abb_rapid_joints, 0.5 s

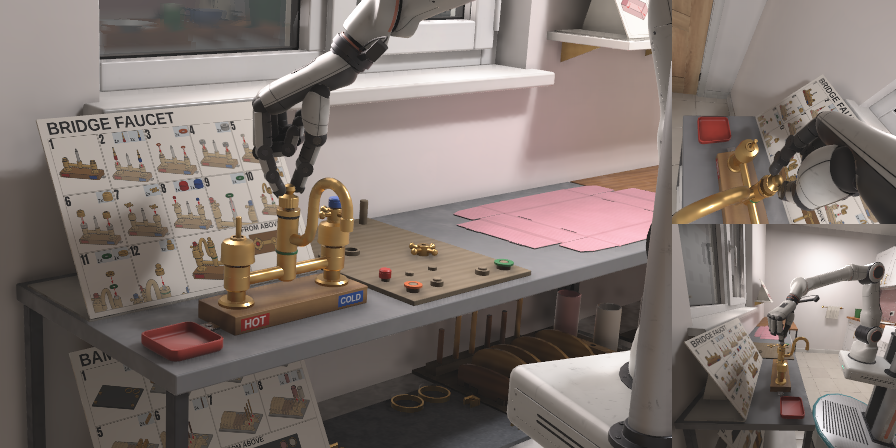R joints -26 9 101 19 51 -69, 541 349 196, -1 1 -100, 45 89 0, 0, tips 7 55 176, 36 78 178, 8 64 99, -14 59 88, -31 58 79. Torso joints 407. Base. Camera -927 921 559, 88 -39 -26, -39 -92 4
MoveAbsJ [-26.2,8.9,101.2,19.0,51.0,-68.6], vmax, fine, tool0;
g_MoveTo 0.0;
Set_thumb [7.3,55.5,176.5];
Set_index [36.0,78.3,178.4];
Set_middle [8.3,63.7,99.3];
Set_ring [-13.6,58.6,88.5];
Set_little [-30.6,57.6,79.4];
Set_torso [406.9];
Set_base [0.0,0.0,0.0];

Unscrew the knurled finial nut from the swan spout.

MoveAbsJ [-26.2,8.9,101.3,19.1,51.0,-68.7], vmax, fine, tool0;
g_MoveTo 10.6;
Set_thumb [19.8,44.1,176.5];
Set_index [23.4,88.5,177.5];
Set_middle [8.8,63.6,98.9];
Set_ring [-13.7,58.6,88.7];
Set_little [-30.0,57.7,79.0];
Set_base [-0.2,0.0,0.0];
